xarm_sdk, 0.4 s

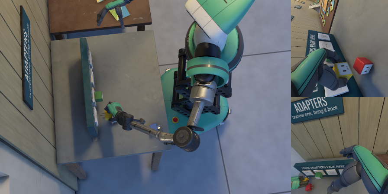R 489 -29 412, 3 74 -67, 100 -1 3, 96, tips 15 -12 123, 21 106 124, 4 106 125, -13 107 122, -28 104 102. L 468 329 108, 52 11 -85, -20 98 0, 41, tips 15 -17 124, 24 -72 125, 6 -72 126, -10 -43 56, -22 -42 51. Base. Camera 251 910 2073, 2 -33 -94, -99 -10 2
right.set_servo_cartesian([489.4, -28.9, 412.3, 177.7, -47.8, 90.9])
right.set_gripper_position(850)
right.move_thumb(14.9, -12.0, 123.1)
right.move_index(21.1, 105.6, 124.2)
right.move_middle(3.9, 106.3, 125.3)
right.move_ring(-12.5, 106.7, 121.6)
right.move_little(-28.1, 104.4, 102.2)
left.set_servo_cartesian([467.6, 329.2, 107.6, 179.7, 32.2, -168.4])
left.set_gripper_position(359)
left.move_thumb(15.4, -16.8, 124.3)
left.move_index(23.9, -72.4, 125.4)
left.move_middle(6.4, -72.2, 125.6)
left.move_ring(-9.9, -42.7, 55.7)
left.move_little(-22.0, -41.6, 51.2)
base.move(0.0, 0.0, 0.0)

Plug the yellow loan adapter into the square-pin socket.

right.set_servo_cartesian([489.5, -29.0, 412.2, 177.7, -47.8, 90.9])
left.set_servo_cartesian([470.8, 330.4, 107.2, 179.4, 32.6, -168.0])
left.set_gripper_position(228)
left.move_thumb(17.0, -39.4, 119.5)
left.move_index(22.6, -60.7, 122.3)
left.move_middle(5.5, -60.4, 121.3)
left.move_ring(-10.0, -42.9, 55.3)
left.move_little(-21.7, -41.6, 51.3)
base.move(0.1, 0.0, 0.0)
